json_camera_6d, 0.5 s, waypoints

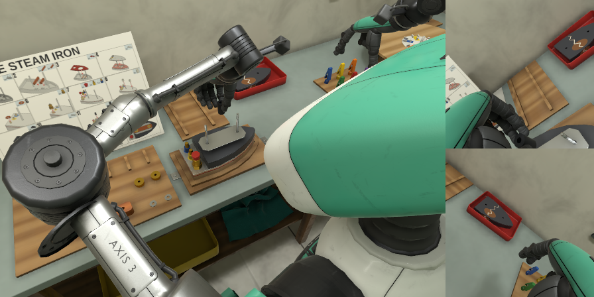R 330 -216 738, 2 66 75, -45 -66 60, 96, tips 15 -12 123, 24 106 124, 6 106 125, -10 40 66, -21 40 59. L -2 -107 710, 1 67 74, 46 66 -60, 9, tips 16 -35 124, 21 -60 125, 4 -58 126, -13 -54 122, -28 -56 110. Base. Camera 655, -2 -67 -75
{"right": {"position": [0.330, -0.216, 0.738], "rotation": [-0.892, 0.352, -0.285, -0.453, -0.664, 0.595], "gripper": 0.096, "thumb": [0.015, -0.012, 0.123], "index": [0.024, 0.106, 0.124], "middle": [0.006, 0.106, 0.125], "ring": [-0.010, 0.040, 0.066], "little": [-0.021, 0.040, 0.059]}, "left": {"position": [-0.002, -0.107, 0.710], "rotation": [0.887, -0.352, 0.299, 0.462, 0.655, -0.598], "gripper": 0.009, "thumb": [0.016, -0.035, 0.124], "index": [0.021, -0.060, 0.125], "middle": [0.004, -0.058, 0.126], "ring": [-0.013, -0.054, 0.122], "little": [-0.028, -0.056, 0.110]}, "base": [0.000, 0.000, 0.000]}

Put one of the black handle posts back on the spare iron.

{"right": {"position": [0.329, -0.216, 0.738], "rotation": [-0.891, 0.352, -0.286, -0.453, -0.664, 0.595], "gripper": 0.096, "thumb": [0.015, -0.013, 0.123], "index": [0.024, 0.106, 0.124], "middle": [0.006, 0.107, 0.125], "ring": [-0.010, 0.040, 0.066], "little": [-0.021, 0.040, 0.059]}, "left": {"position": [0.041, -0.112, 0.733], "rotation": [0.884, -0.359, 0.299, 0.467, 0.656, -0.593], "gripper": 0.000, "thumb": [0.016, -0.044, 0.121], "index": [0.020, -0.054, 0.123], "middle": [0.004, -0.055, 0.124], "ring": [-0.013, -0.054, 0.122], "little": [-0.028, -0.057, 0.110]}, "base": [0.000, 0.000, 0.000]}
